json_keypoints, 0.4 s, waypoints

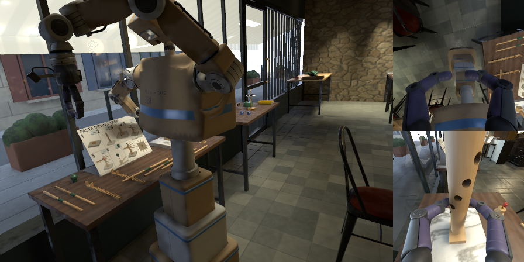R -408 -688 211, -94 -13 -32, -13 99 0, 32, tips 0 -23 145, 0 26 146. L 405 48 459, 0 0 -100, 0 -100 0, 22, tips 0 20 130, 0 -19 130. Base. Camera 591 763 582, -64 -72 -28, -73 68 -8
{"right": {"points": [-294.8, -672.7, 249.6, -404.0, -713.8, 211.2, -411.0, -661.8, 211.4], "thumb": [0.0, -23.1, 145.0], "index": [0.0, 25.9, 145.9]}, "left": {"points": [405.4, 48.1, 578.6, 405.1, 27.4, 458.5, 405.1, 69.2, 458.6], "thumb": [0.0, 19.6, 130.0], "index": [0.0, -18.7, 130.3]}, "base": [0.0, 0.0, 0.000]}

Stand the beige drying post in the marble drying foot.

{"right": {"points": [-295.2, -672.7, 239.8, -405.3, -706.7, 201.5, -410.5, -669.2, 201.6], "thumb": [0.0, -0.2, 135.4], "index": [0.0, -10.0, 128.9]}, "left": {"points": [405.5, 48.4, 578.5, 405.3, 27.7, 458.5, 405.3, 69.6, 458.6], "thumb": [0.0, 19.7, 129.5], "index": [0.0, -19.2, 130.3]}, "base": [0.1, 0.0, 0.000]}
